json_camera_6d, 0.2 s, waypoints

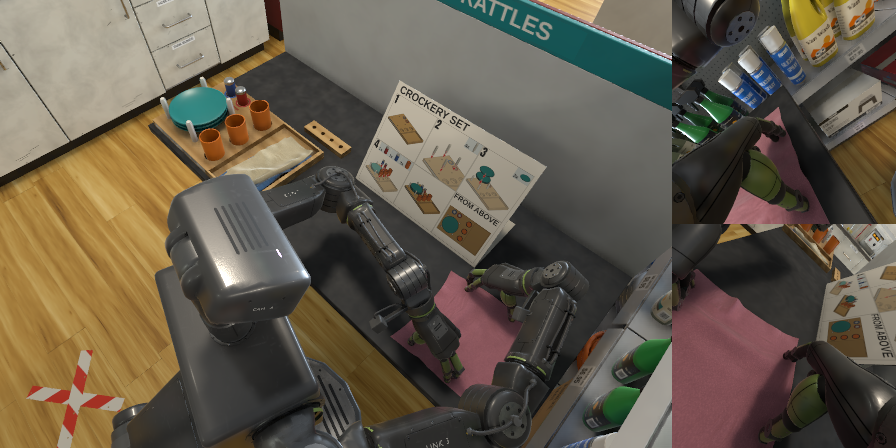R 367 184 1008, 6 63 78, -67 -55 50, 96, tips 15 -12 123, 23 105 125, 6 110 124, -10 40 66, -21 39 60. L 208 295 935, 4 61 79, -68 -56 47, 92, tips 16 6 125, 24 -101 125, 6 -101 125, -10 -40 66, -21 -39 60. Base. Camera 1753, 0 -57 -82
{"right": {"position": [0.367, 0.184, 1.008], "rotation": [-0.744, 0.547, -0.384, -0.666, -0.555, 0.499], "gripper": 0.096, "thumb": [0.015, -0.012, 0.123], "index": [0.023, 0.105, 0.125], "middle": [0.006, 0.110, 0.124], "ring": [-0.010, 0.040, 0.066], "little": [-0.021, 0.039, 0.060]}, "left": {"position": [0.208, 0.295, 0.935], "rotation": [-0.732, 0.558, -0.391, -0.680, -0.561, 0.472], "gripper": 0.092, "thumb": [0.016, 0.006, 0.125], "index": [0.024, -0.101, 0.125], "middle": [0.006, -0.101, 0.125], "ring": [-0.010, -0.040, 0.066], "little": [-0.021, -0.039, 0.060]}, "base": [0.000, 0.000, 0.000]}

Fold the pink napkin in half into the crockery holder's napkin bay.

{"right": {"position": [0.365, 0.184, 1.010], "rotation": [-0.743, 0.546, -0.388, -0.666, -0.549, 0.505], "gripper": 0.096, "thumb": [0.015, -0.013, 0.123], "index": [0.023, 0.107, 0.124], "middle": [0.006, 0.108, 0.125], "ring": [-0.010, 0.040, 0.066], "little": [-0.021, 0.039, 0.060]}, "left": {"position": [0.209, 0.296, 0.937], "rotation": [-0.733, 0.557, -0.389, -0.678, -0.559, 0.478], "gripper": 0.091, "thumb": [0.014, 0.005, 0.125], "index": [0.024, -0.100, 0.125], "middle": [0.006, -0.100, 0.125], "ring": [-0.010, -0.041, 0.066], "little": [-0.021, -0.039, 0.060]}, "base": [0.000, 0.000, 0.000]}
